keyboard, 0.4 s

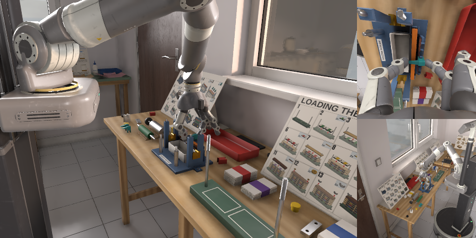R 59 374 920, 4 100 2, 86 -4 51, 38, tips 0 -32 176, 30 106 171, 0 30 177, -30 100 174. Base. Camera 463, 0 32 95, 100 -2 0

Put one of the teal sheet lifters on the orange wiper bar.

> f1 x14
